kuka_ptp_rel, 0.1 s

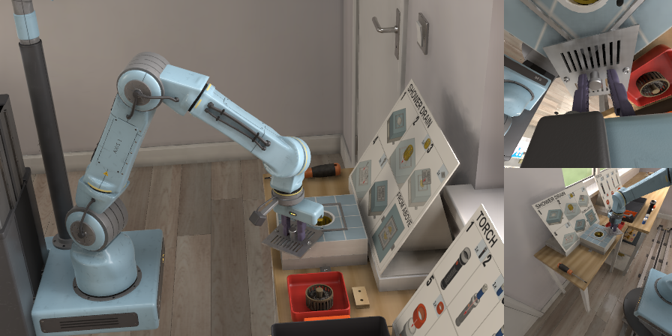R joints 25 20 10 106 -16 64 -87, 500 -121 92, 0 8 -100, 80 -60 -4, 26. Torso joints 345. Base. Camera 404 -1583 1078, 1 87 -49, 100 -5 -5

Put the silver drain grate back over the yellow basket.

PTP_REL {A1 -0.01, A2 0.16, A3 -0.01, A4 -0.23, A5 -0.06, A6 0.11, A7 -0.03}
GRIP(0.0)
